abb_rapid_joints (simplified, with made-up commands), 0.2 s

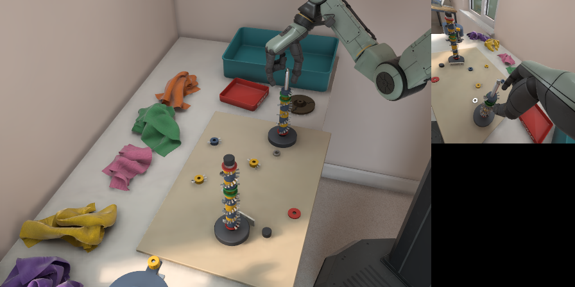R joints 93 24 88 43 -108 -51, 196 -499 232, 11 26 -96, 93 -37 1, 27, tips 20 24 149, 20 88 150, 9 52 83, -13 49 74. Torso joints 755. Camera 879 333 960, -34 -65 -68, -86 50 -5
MoveAbsJ [93.3,24.2,87.6,42.9,-107.9,-50.8], v10, fine, tool0;
g_MoveTo 27.4;
Set_thumb [19.7,23.6,148.7];
Set_index [19.5,88.3,150.0];
Set_middle [8.6,52.0,82.9];
Set_ring [-13.4,48.7,73.8];
Set_torso [754.9];

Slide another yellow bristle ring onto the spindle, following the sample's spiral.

MoveAbsJ [92.1,26.8,84.5,42.2,-104.2,-46.0], v200, fine, tool0;
g_MoveTo 32.6;
Set_thumb [19.7,19.9,148.7];
Set_index [19.9,92.0,149.8];
Set_middle [7.6,52.0,88.9];
Set_ring [-13.9,48.1,78.8];
